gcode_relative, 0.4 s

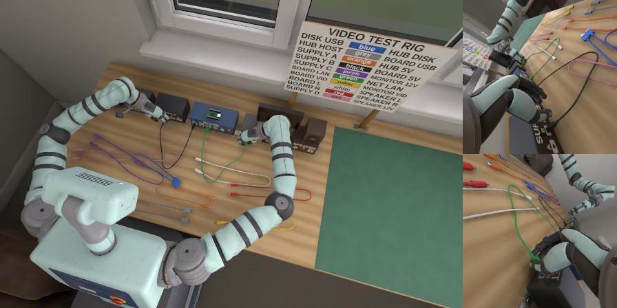R 629 -280 796, 10 9 -99, -21 97 7, 8, tips 13 29 104, 20 49 104, 5 50 105. L 609 79 850, 6 0 -100, 0 100 0, 21, tips 13 -22 104, 20 -55 105, 6 -56 105. Base. Camera 174 -351 1792, 36 11 -93, 26 -97 -1

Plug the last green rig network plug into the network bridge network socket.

T1 G91 G1 X5.0 Y-0.6 Z-0.4 A0.0 B0.0 C0.0 S0.0
T1 M100 (thumb) -0.1 -2.7 0.9
T1 M100 (index) 0.1 0.4 0.3
T1 M100 (middle) 0.3 1.0 1.0
T2 G91 G1 X-0.4 Y0.0 Z0.3 A0.0 B0.0 C0.0 S20.7
